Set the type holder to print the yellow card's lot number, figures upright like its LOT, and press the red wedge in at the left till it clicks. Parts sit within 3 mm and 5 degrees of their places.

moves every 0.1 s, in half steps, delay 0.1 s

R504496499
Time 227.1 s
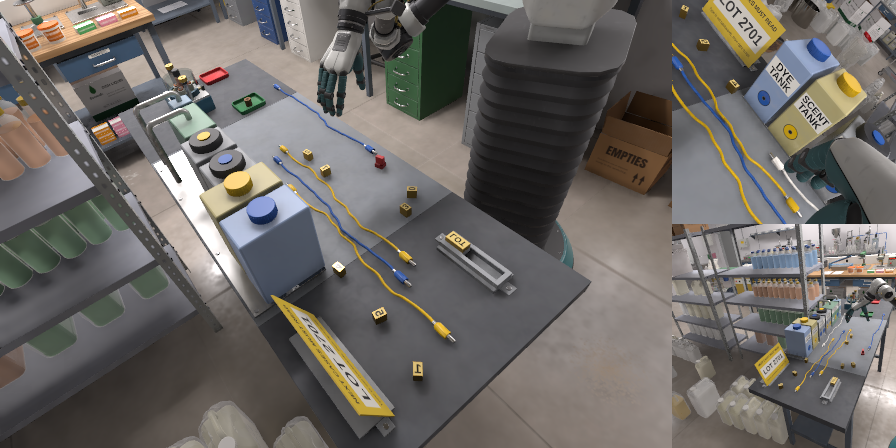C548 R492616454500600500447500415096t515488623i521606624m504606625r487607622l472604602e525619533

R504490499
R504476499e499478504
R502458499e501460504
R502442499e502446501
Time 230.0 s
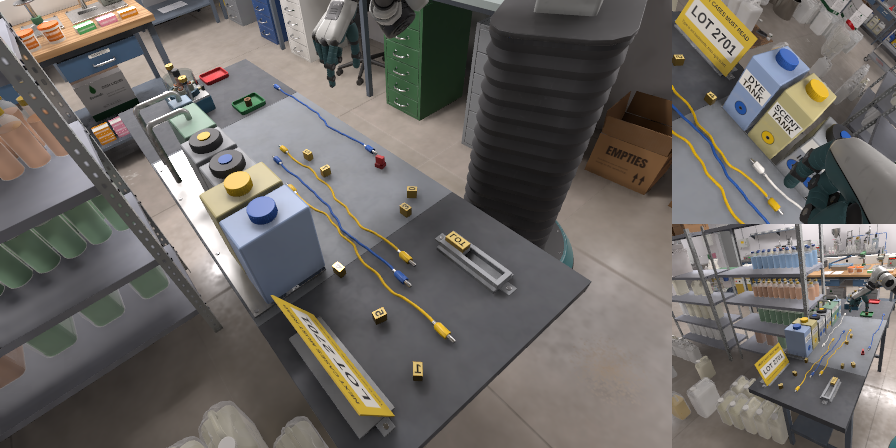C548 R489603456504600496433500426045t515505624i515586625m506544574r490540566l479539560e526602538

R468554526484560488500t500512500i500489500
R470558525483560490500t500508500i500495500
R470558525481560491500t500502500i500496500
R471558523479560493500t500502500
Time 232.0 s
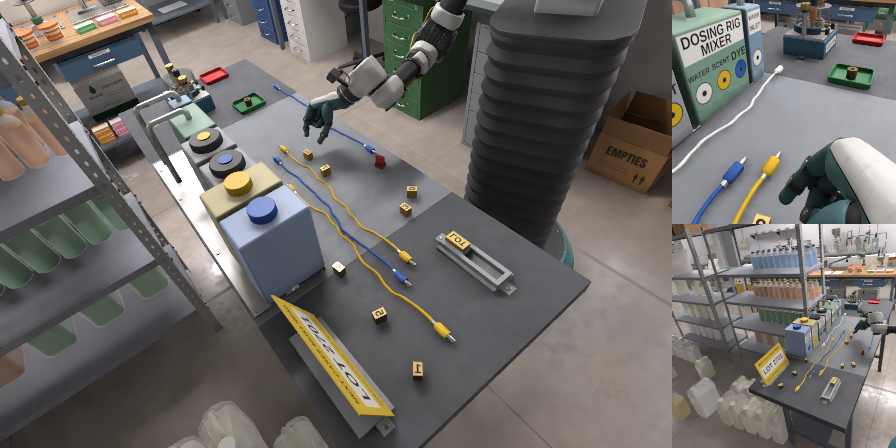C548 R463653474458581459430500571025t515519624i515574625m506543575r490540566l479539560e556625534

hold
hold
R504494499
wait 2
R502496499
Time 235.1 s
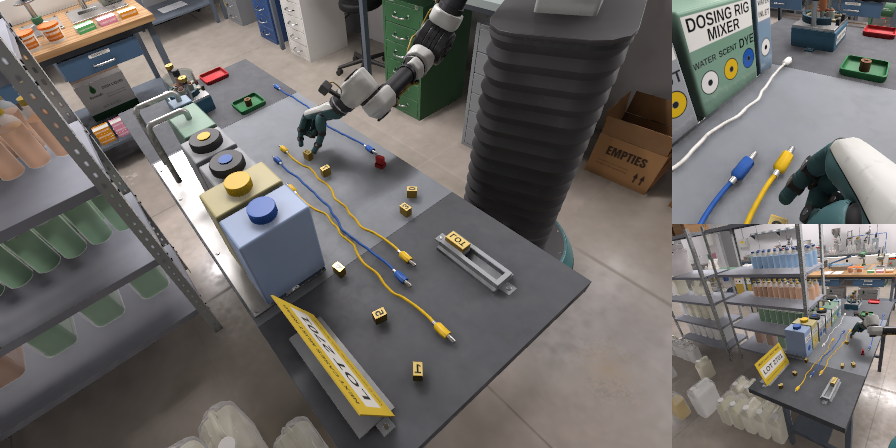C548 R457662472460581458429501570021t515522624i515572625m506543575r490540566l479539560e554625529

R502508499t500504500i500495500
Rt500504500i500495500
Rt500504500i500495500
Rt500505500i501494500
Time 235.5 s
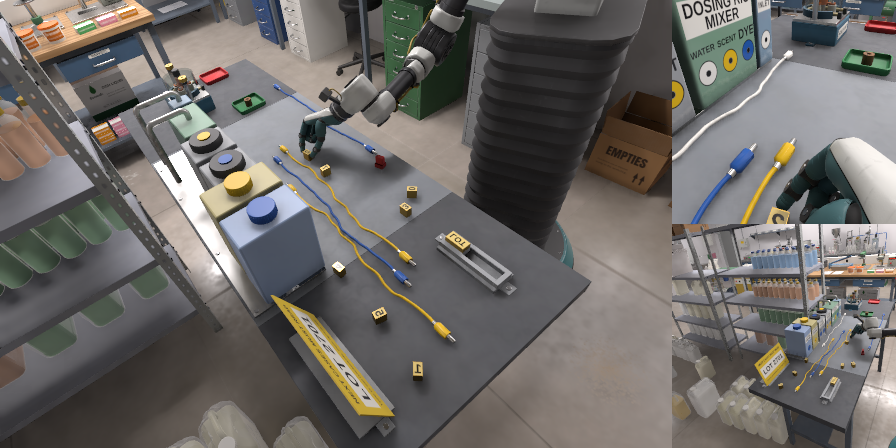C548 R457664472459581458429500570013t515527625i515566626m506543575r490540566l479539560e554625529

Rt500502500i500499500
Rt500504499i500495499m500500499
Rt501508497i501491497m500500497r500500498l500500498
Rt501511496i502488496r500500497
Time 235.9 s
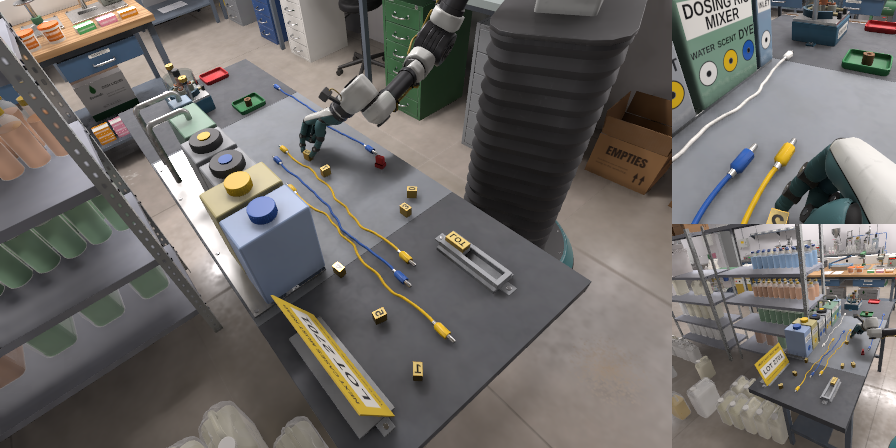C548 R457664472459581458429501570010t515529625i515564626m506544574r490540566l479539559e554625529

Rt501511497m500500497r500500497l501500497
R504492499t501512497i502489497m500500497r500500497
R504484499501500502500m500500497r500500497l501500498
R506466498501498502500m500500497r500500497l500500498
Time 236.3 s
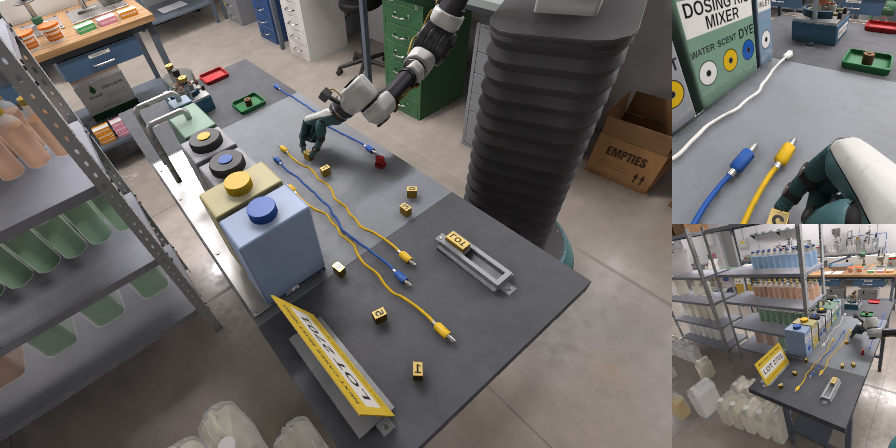C548 R457663472459581458429501570010t515529624i516563625m506544570r490540562l479539556e554625529

R509444495501492502500
R522428483499482502500m500500497r500500497l500500498
R541422470499468502500
R557432459498454501500m500500497r500501498l500501498
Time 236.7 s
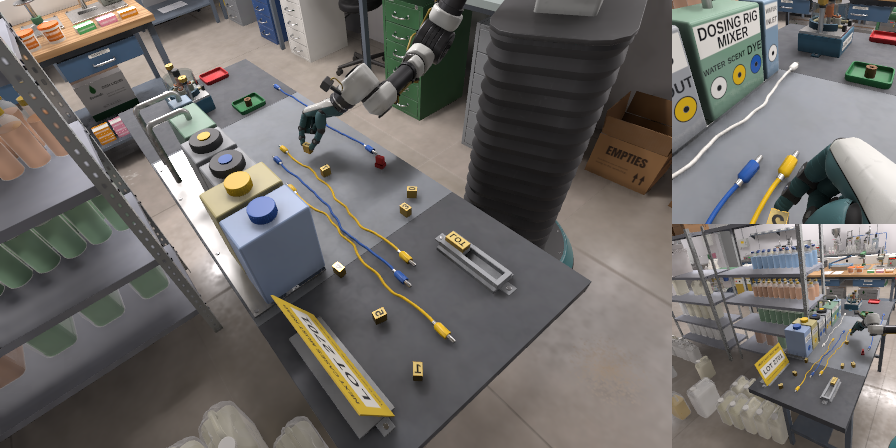C548 R460653470461581455424500565009t515529624i516563625m507544567r491540559l479539554e554624533

R567450450500444500500
R572472447498440501500m500501498r499501499l500501498
R572488445498440501500
R570496445498440501500m500501498r499501499l500501499
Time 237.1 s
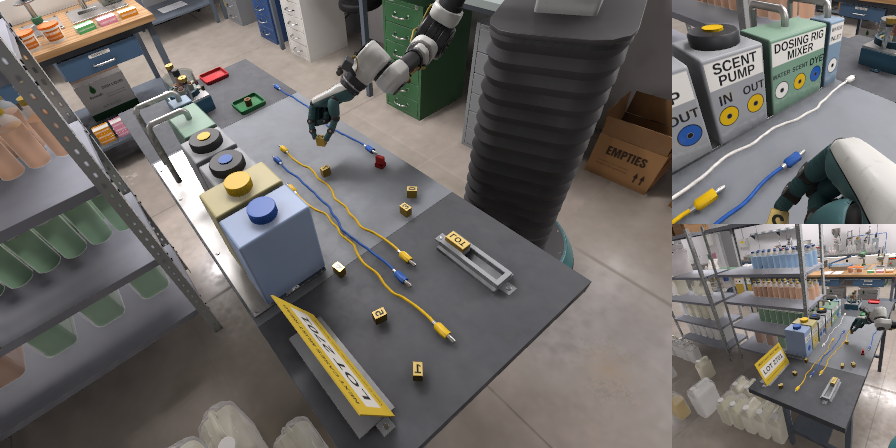C548 R474645460480580444405500533010t515529624i516563625m507544564r490541557l479541552e557625541

R566496446498442501500
R557498453498450501500
R540496466498464499500r500502499
R524498481498480499500
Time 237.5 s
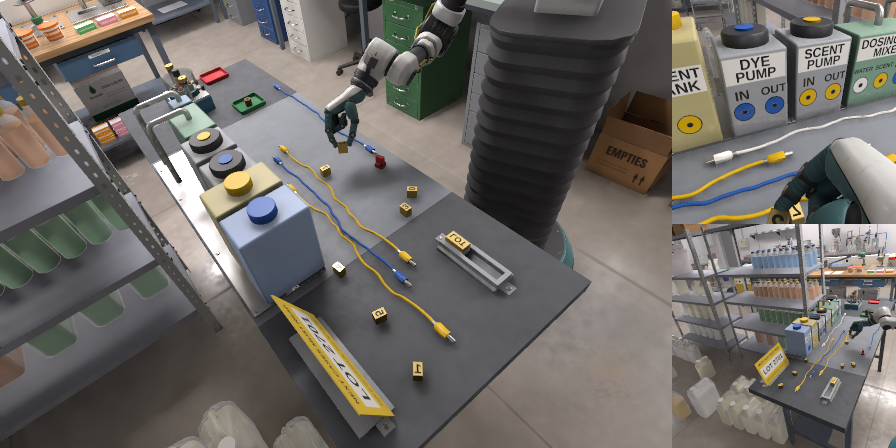C548 R486645450501580440400499497010t515529624i516563625m507545562r490542556l478541551e559625542

R510496493
hold
hold
hold
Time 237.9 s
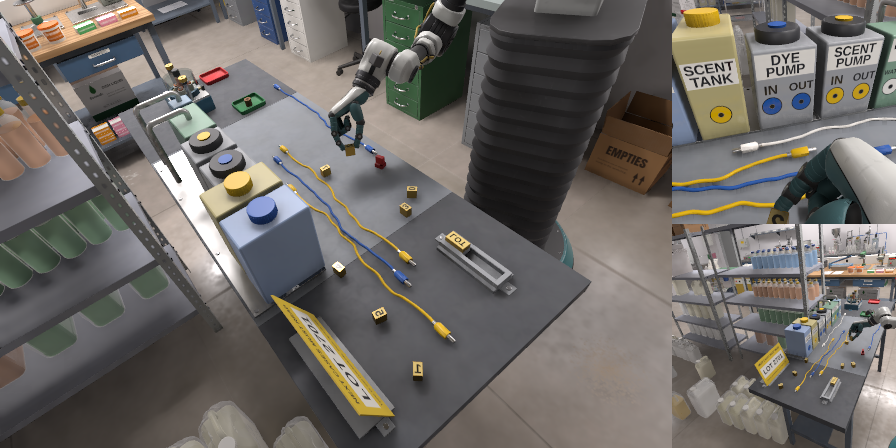C548 R488645448505579439400500491010t515529624i516563625m507545562r490543556l478541551e559625543

hold
R501498498
R501500498
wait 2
Rt502512497
hold
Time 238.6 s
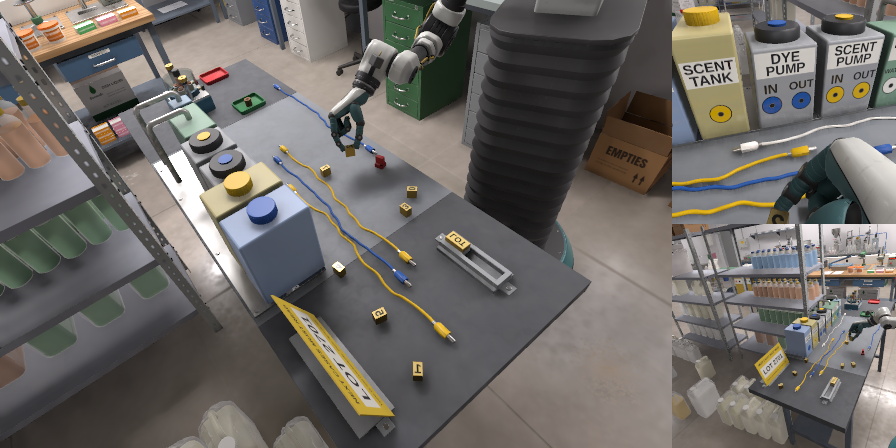C548 R488645448505579439400500491010t515529624i516563625m507545562r490543556l478541551e559625543

B500501501
B503506510
B507516525
B511528543
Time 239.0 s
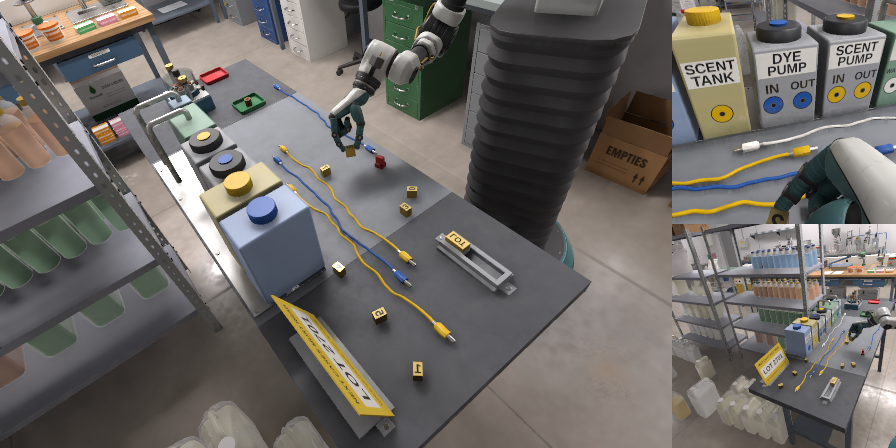C548 R490645445506579439401500490010t516530624i516564625m507545562r490543556l478541551e559625538

B514538556
B516544565
B516545567
B514541561
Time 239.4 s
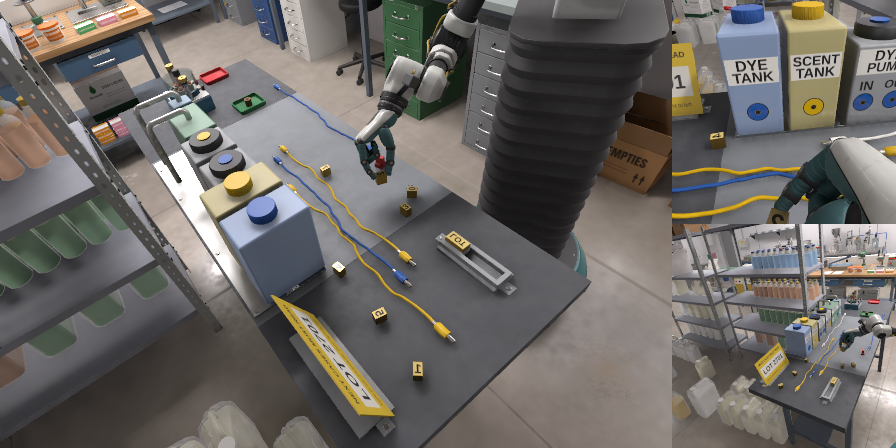C548 R514645408516579441404500473010t516530624i516564625m507545562r490543556l478541551e567626511

B512534552
B509523536
B504511518
hold
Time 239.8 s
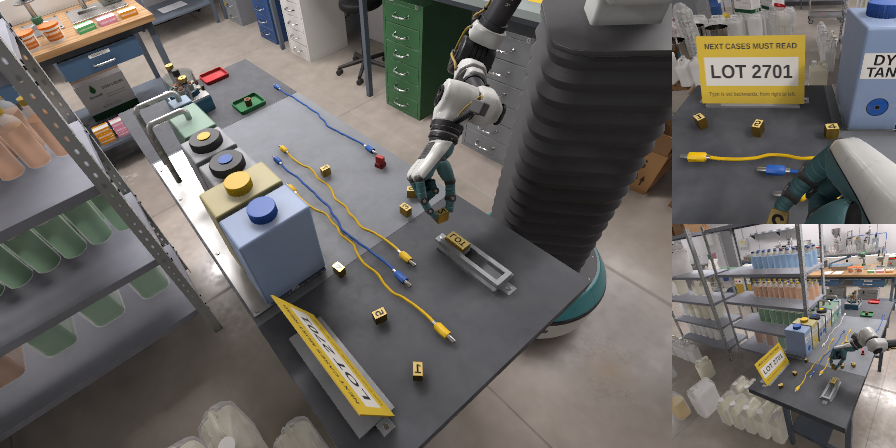C548 R536645383523579444408499461010t516530624i516564625m507545562r490543556l478541551e573625496

hold
hold
hold
hold
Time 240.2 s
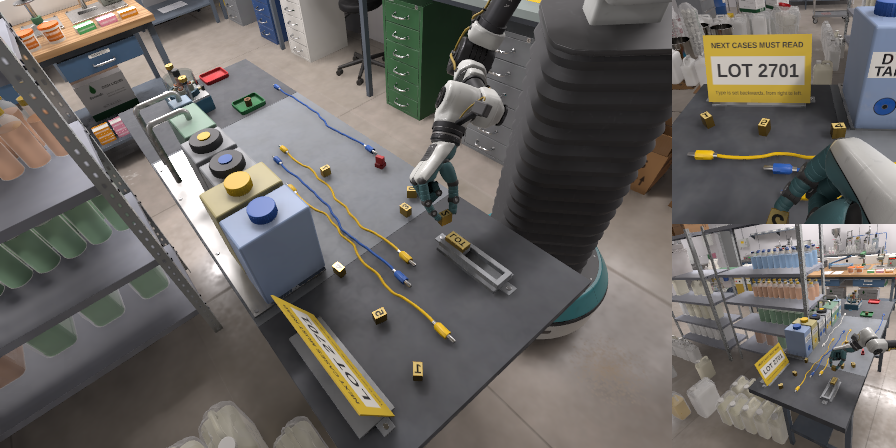C548 R535645384524579444408500461010t516530624i516564625m507545562r490543556l478541551e573625496

hold
hold
hold
hold
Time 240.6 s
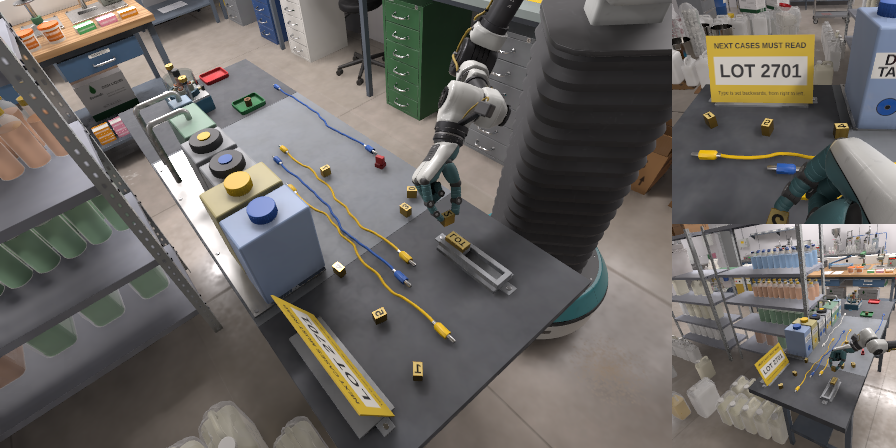C548 R536645383524579444408500461010t516530624i516564625m507545562r490543556l478541551e573625495

hold
R512500490500496500500
R523504477502490501500
R538516458502480501500
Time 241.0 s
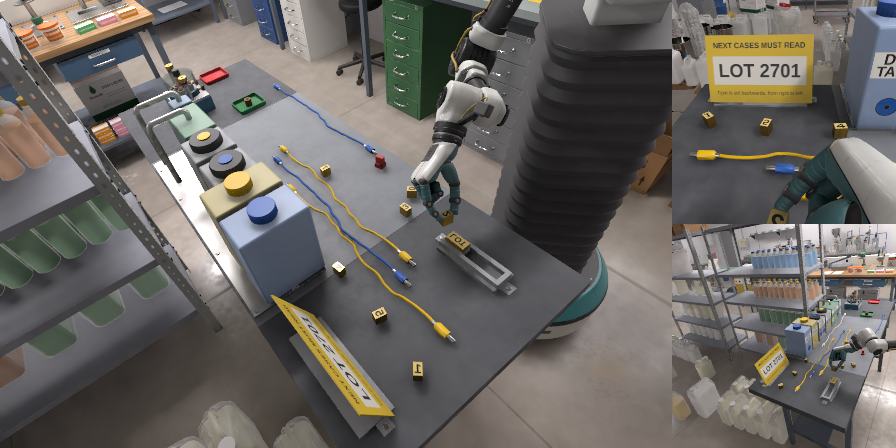C548 R537646383525579444409500459010t516530624i516564625m507545562r490543556l478541551e575626493

R549528445504474501500
R550536447504476501500
R540538456502480501500
R523530477
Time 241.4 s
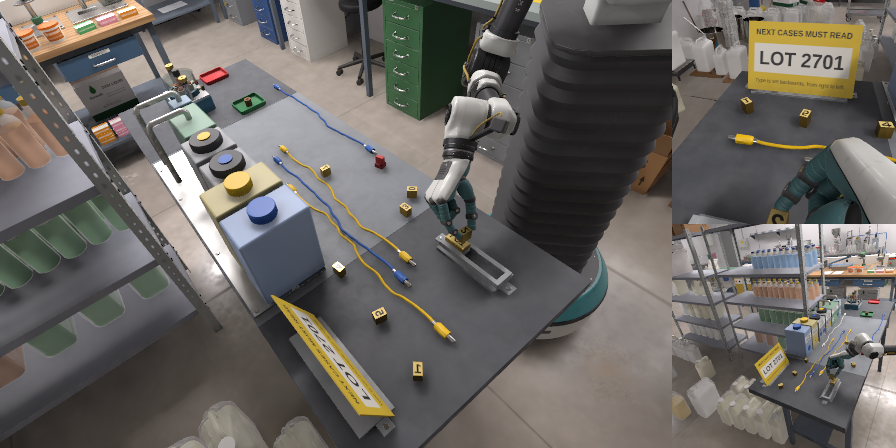C548 R545652373532581451416500445010t516530624i516564625m507545562r490543556l478541551e582628483

R510518493500494500500
R502506499
R501500502500500500500
Rt502511497
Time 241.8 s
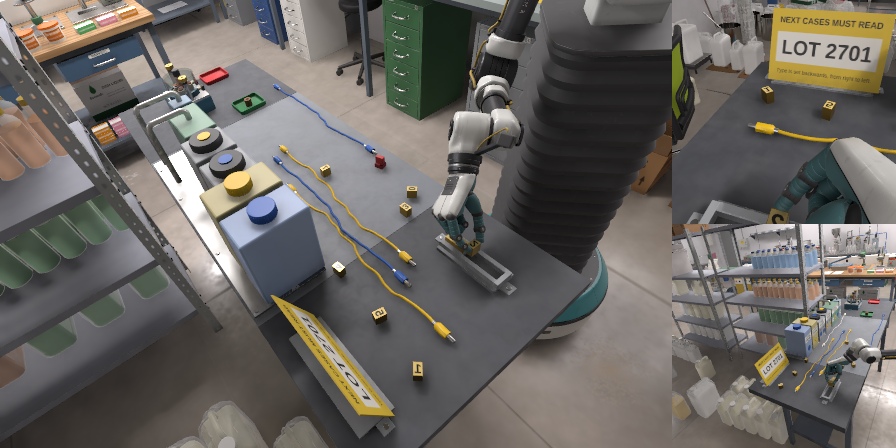C548 R547656371534581452419501442010t516530624i516564625m507545562r490543556l478541551e583629482

hold
hold
hold
hold
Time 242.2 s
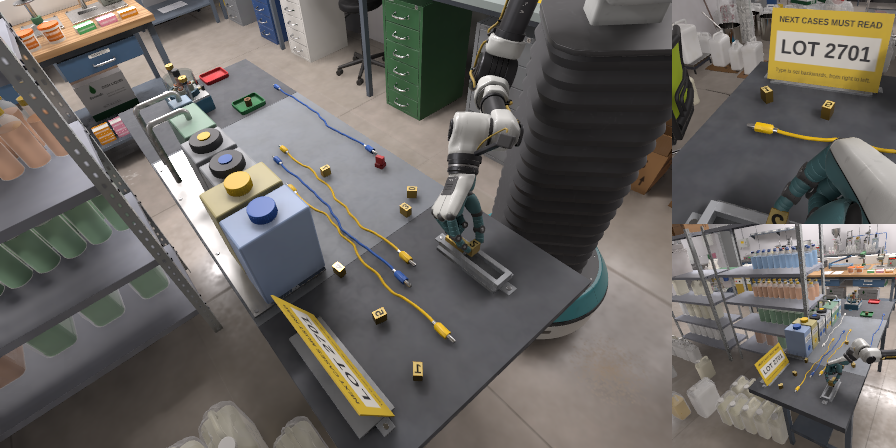C548 R547656371534581452418500442010t516530624i516564625m507545562r490543556l478541551e583629482

hold
R502496501
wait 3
R501500502500498500500
R501504502
R501508502500498500500
R501508502500498500500
R502508501
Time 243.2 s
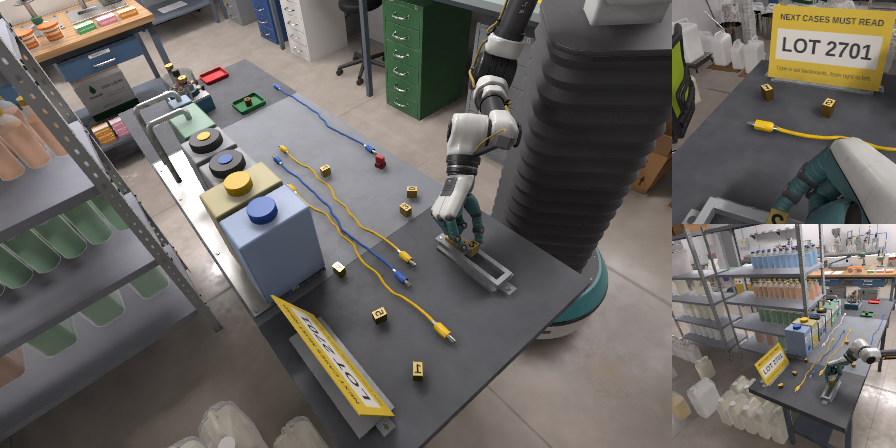C548 R547657372535581453419501441010t516530624i516564625m507545562r490543556l478541551e583629483

R501508502
R502510501
R501508502
R502508501
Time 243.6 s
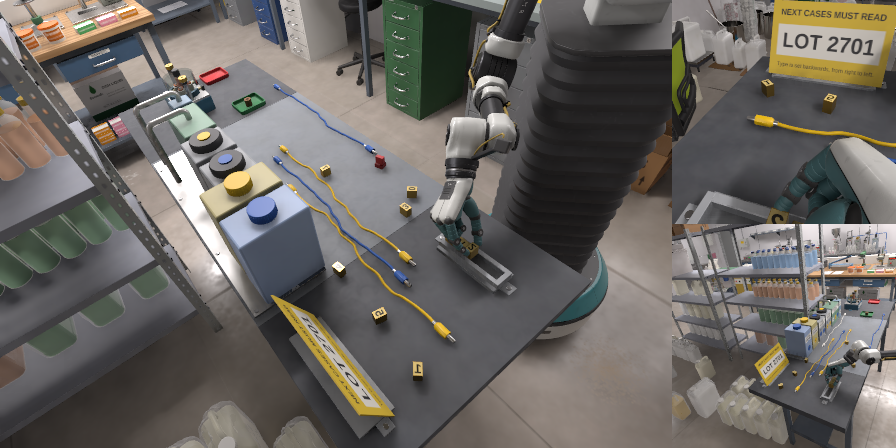C548 R547660372535581453419501441010t516530624i516564625m507545562r490543556l478541551e583629483

R501508502
R499504504
R498500507
hold
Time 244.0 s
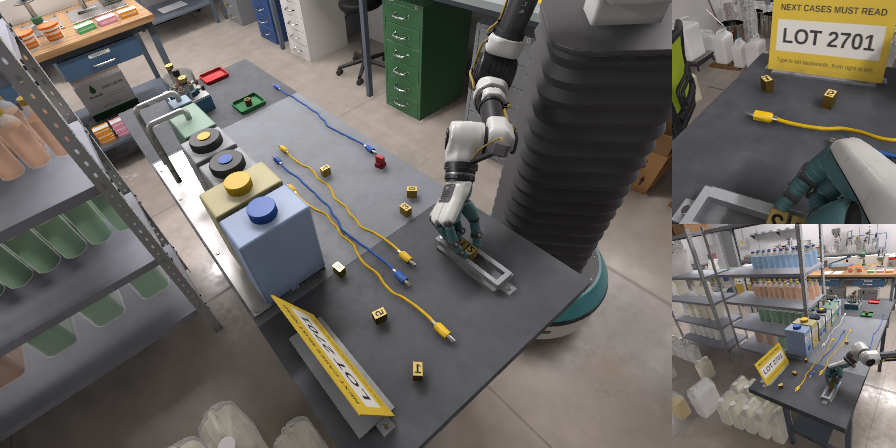C548 R546661372535581453419501441010t517529624i516564625m507545562r490543556l478541551e583629483

hold
Rt500510498
Rt500505499i500494499
R501496502t500499500i500501500
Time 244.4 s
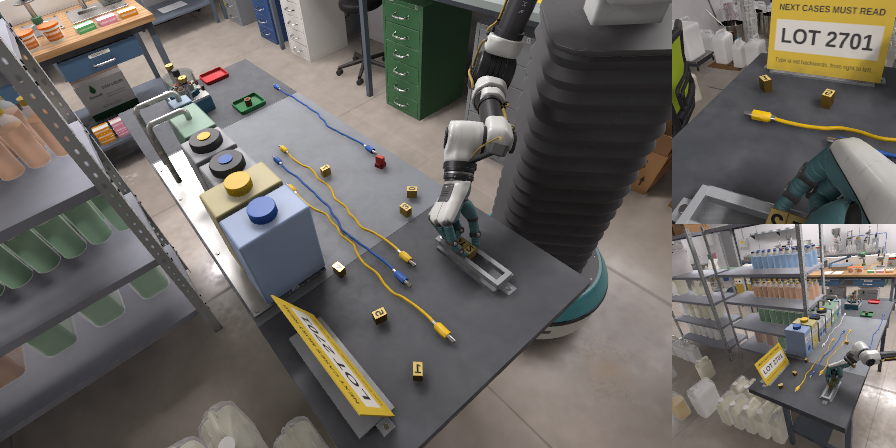C548 R546661373535581453419501441010t517529624i516563625m507545562r490543556l478541551e582629484

R501486502t500498500i500503500
R499472504501500502500t500496500i500504500
R491448513505500505500t500491500i500509500m500499503r500498502l500499501
R476434525513502509500t499493500m500498507r500499504l501497503
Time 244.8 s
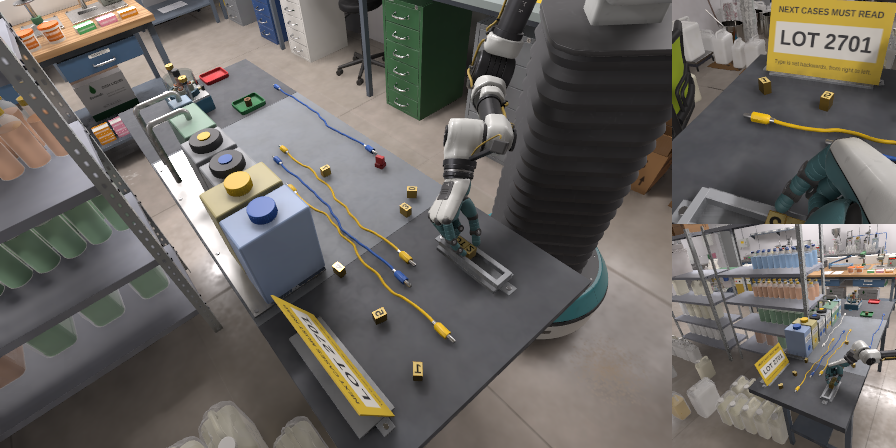C548 R546658373534581453419500441016t516526624i516567626m507545562r490543556l478541551e581628485

R450438551523502516500m500499508r500497504l501498505
R429456574532504524500m500499507r500499506l500499503
R413474591539504529500m500500505r500500504l500500502
R408484596543504529500i499500500r500500504l500500502
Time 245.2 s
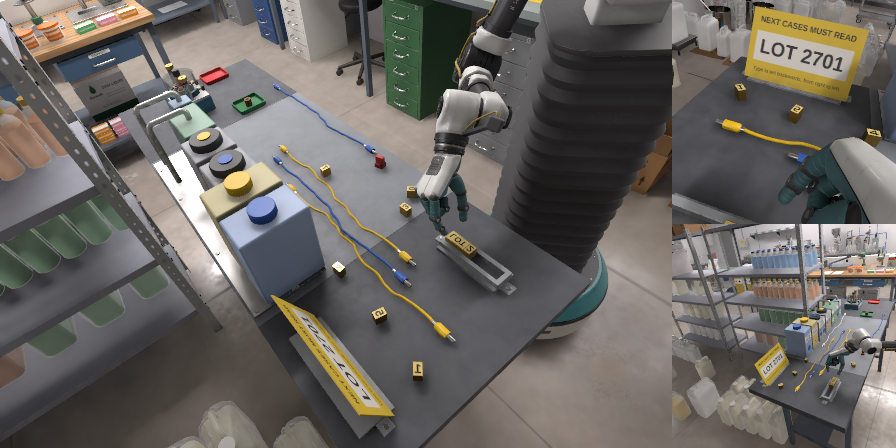C548 R534649385523592467418500443024t516520624i516574626m507543572r490540562l478539556e568623490

R406492597543504529500
R406494597544504531500r500500502l501500502
R405496597546504531500m500500501l501500502
R405498597546506531500r500500501
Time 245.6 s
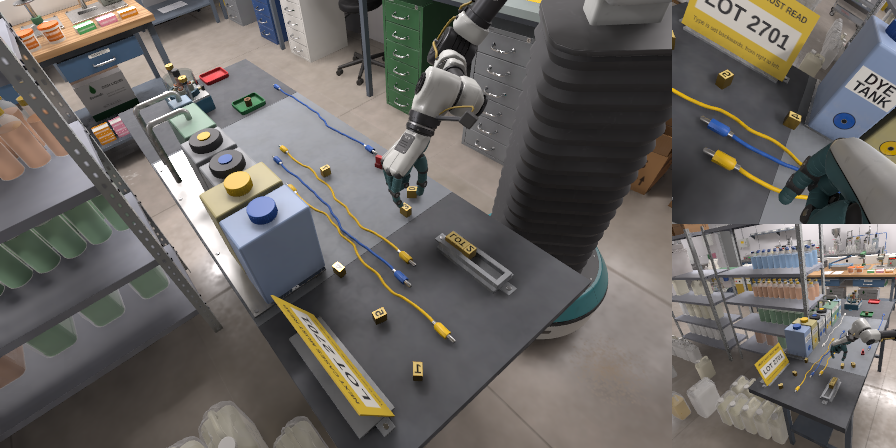C548 R515648405503600495416500445024t516520624i515574626m507543573r490540565l479539558e555614498

R405498597546506531500
R405498597546504531500l500500501
R406498595545504529500
R406502595545504527500
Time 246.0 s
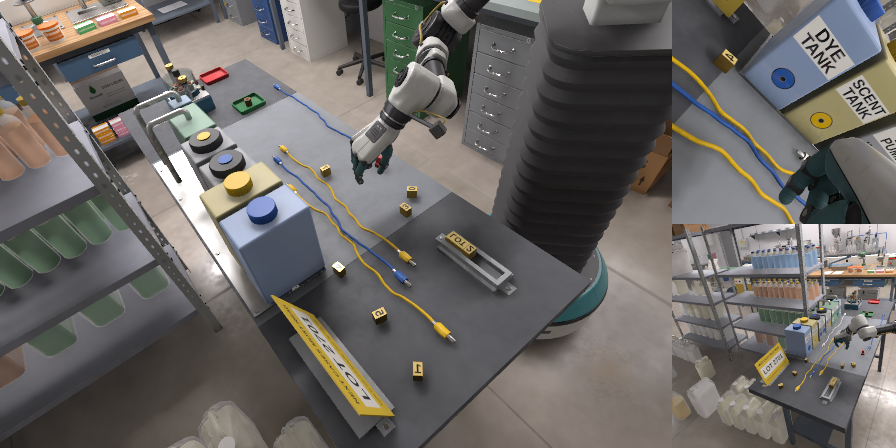C548 R495648426484595526415500448024t516520624i515574626m507543574r490540566l479539559e548607503

R411508591543504527500
R419516583540504524500
R442524562530504519500
R468526534517502510500
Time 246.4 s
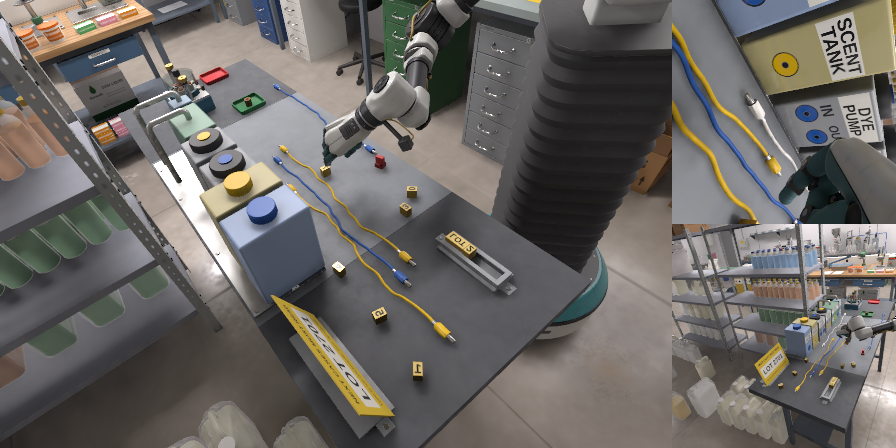C548 R477650445471580552413500451024t516520624i515574626m507543574r490540566l479539560e547606504

R489520513508500506500
R499512502
hold
hold
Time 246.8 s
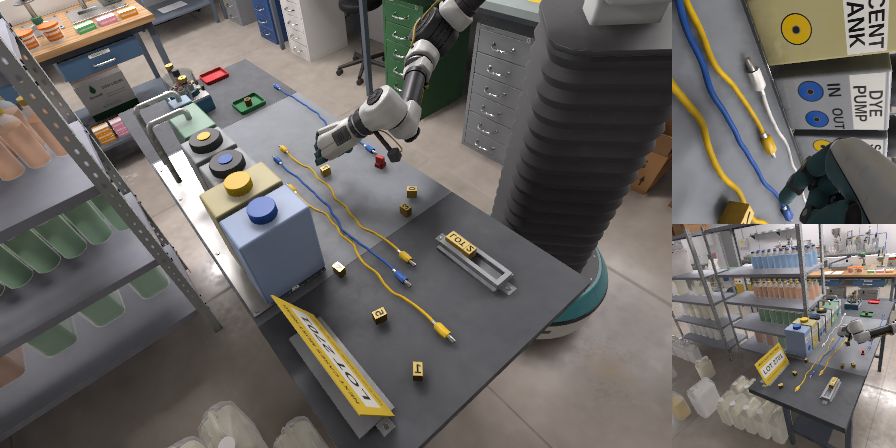C548 R474654448468576557413500451024t516520624i515574626m507543574r490540566l479539560e549608503

hold
R499500502
R495502505
R489514511499498498500
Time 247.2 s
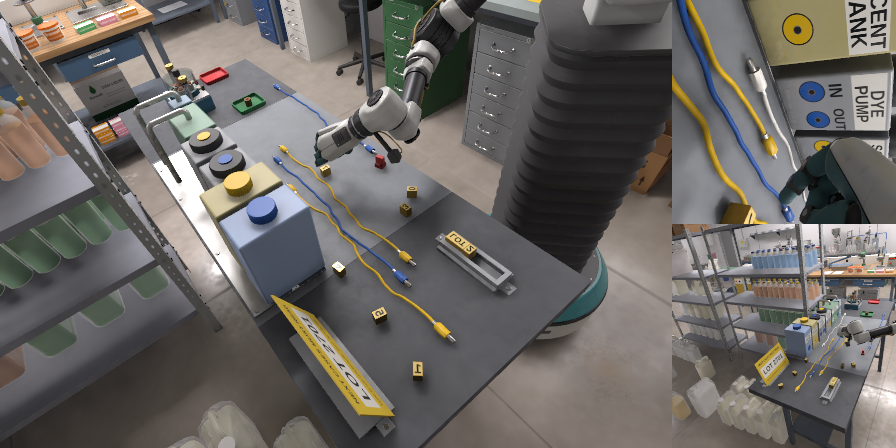C548 R474654448468576556413500451024t516520624i515574626m507543574r490540566l479539560e549608503

R483524515498496499500
R485536514
R491540511t499505500i500494500
R497534505
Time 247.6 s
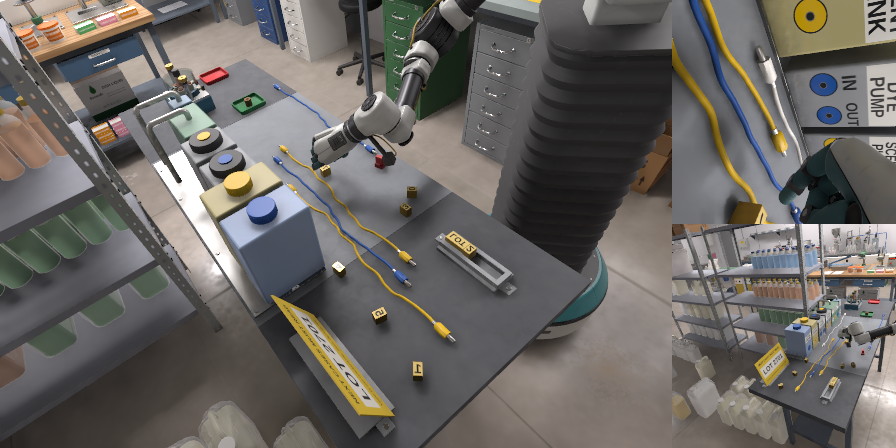C548 R471661451468577555414500450023t515521624i515573626m507543574r490540566l479539560e550609503

R500522500t499505500i500493500
R501508498t500504500i500493500
Rt500504500i500493500
R502498499t501504500i501493500
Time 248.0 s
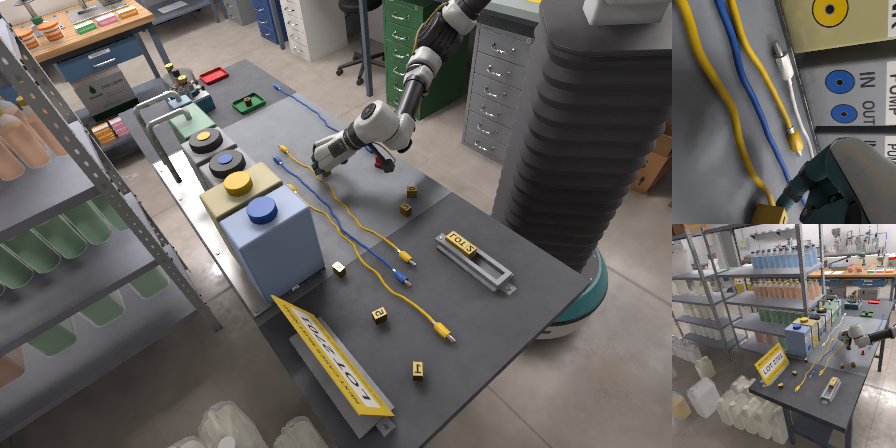C548 R470664451468577555414500449012t515526624i515564626m507543574r490540566l479539560e552611502

Rt500505500
Rt500503499i501495498
Rt501508498i501491497m500500498r500500498l500501498
Rt501512497i502487496m500500497r500500497l501500497
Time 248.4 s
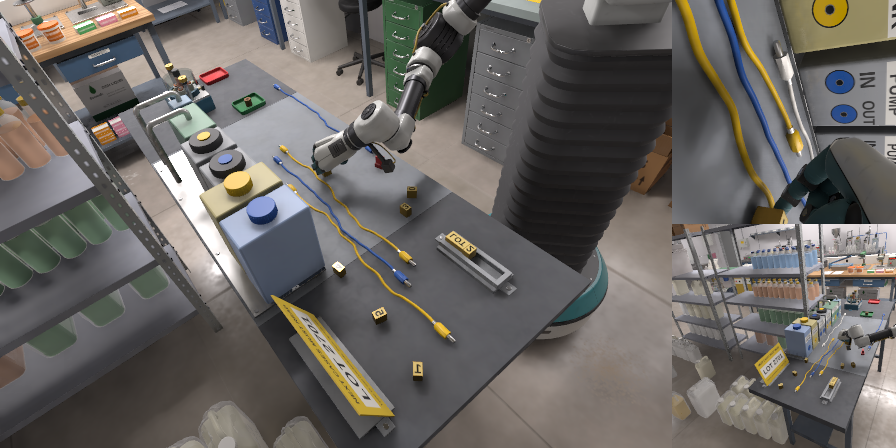C548 R470665451468577555414500449011t515527625i515562626m507543574r490540566l478539559e552611502

Rm500500497l501501497
Rt502513497m500500497r500500497l501501497
R502492501m500500497r500500497
R501482502m500500497r500500497l500500498
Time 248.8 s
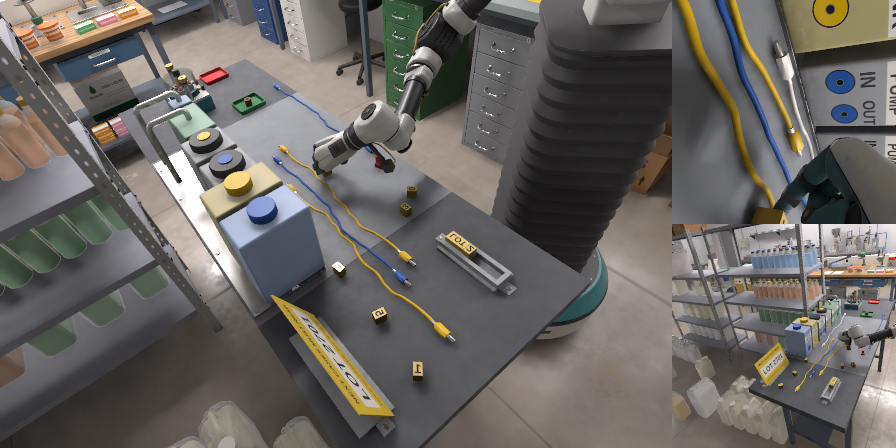C548 R470664451468577555414500449010t515527625i516561626m507543570r490540562l479540555e552610502

R500466500502498499500m500500497r500500497l500500498
R500448500
R505440496506492492500m500500497r500501497l500501498
R513440494512484482500
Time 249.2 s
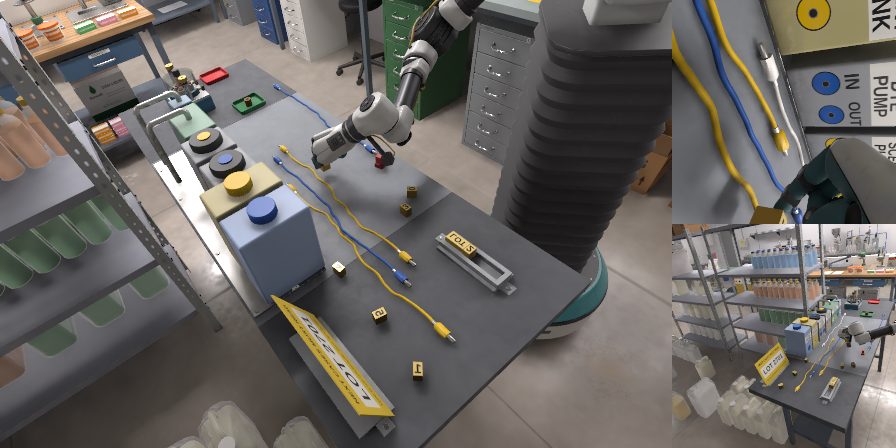C548 R470657451468577556415502448010t515527625i516561626m507544567r490541558l479540553e547605506

R522446488519474472500m500500497l500501498
R529452486525464464500m500501498r500501499
R536464482526456460500
R540474479524452460500
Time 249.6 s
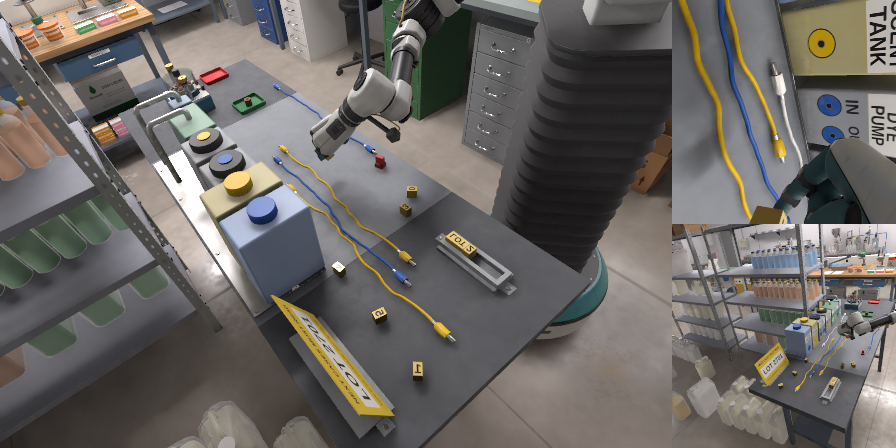C548 R475648449471575560432528432011t516527625i516561626m507544564r490542557l478541551e539594509

R542482478520452461500m500501499r499501499
R542486478519450464500
R544490477515446465500
R545494475511446466500
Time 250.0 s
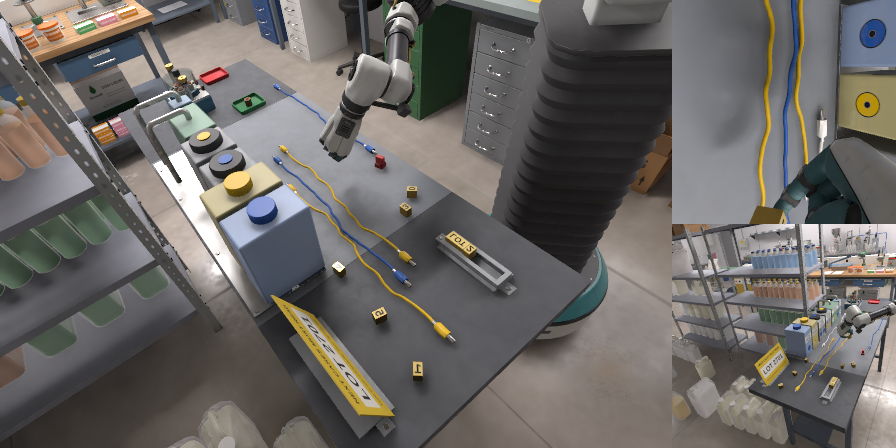C548 R483646444469574559468551420011t516527625i516561626m507545563r490542556l478542551e535586508

R544494473507444467500
R545496469502444468500
R547494468498442469500
R549494468496442472500
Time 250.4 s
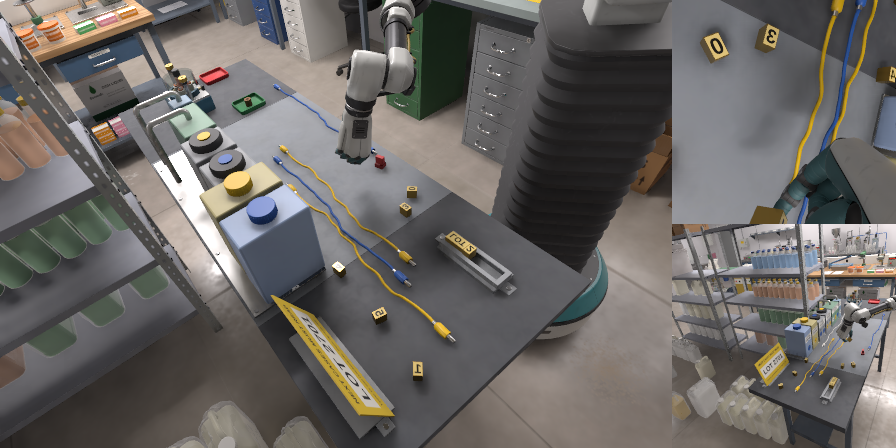C548 R492646438464580548512555418011t516527625i516561626m507545563r490542556l478542551e532581508

R549494468492442473500
R551496465489440474500
R551496465485440477500
R554496464483440478500
